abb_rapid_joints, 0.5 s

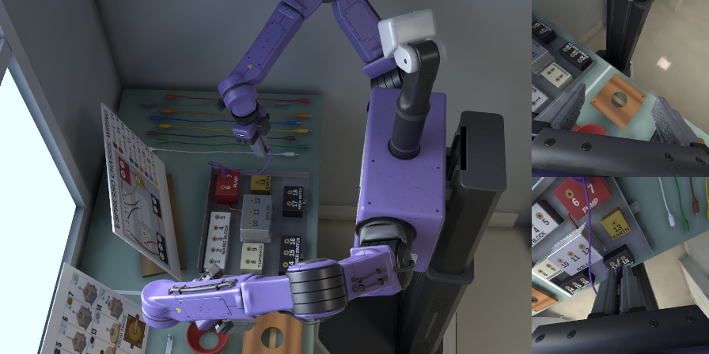R joints 138 34 44 116 114 81 46, 385 -128 194, -25 7 -97, -29 -96 0, 10. L joints 156 34 -3 101 27 -115 69, 361 324 249, -59 -39 -71, -55 83 0, 94. Torso joints 702. Base. Camera 164 906 1624, 11 -55 -83, -99 -15 -3
T_ROB_R: MoveAbsJ [138.3,33.7,43.6,116.1,114.5,80.5,45.7], vmax, fine, tool0;
T_ROB_R: g_MoveTo 10.1;
T_ROB_L: MoveAbsJ [156.3,34.2,-2.7,100.8,27.4,-114.9,68.9], vmax, fine, tool0;
T_ROB_L: g_MoveTo 94.0;
Set_torso [702.2];
Set_base [0.0,0.0,0.0];

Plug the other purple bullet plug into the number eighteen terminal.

T_ROB_R: MoveAbsJ [116.6,37.1,42.7,110.3,127.7,81.6,38.3], vmax, fine, tool0;
T_ROB_R: g_MoveTo 0.0;
Set_base [0.2,0.0,0.0];
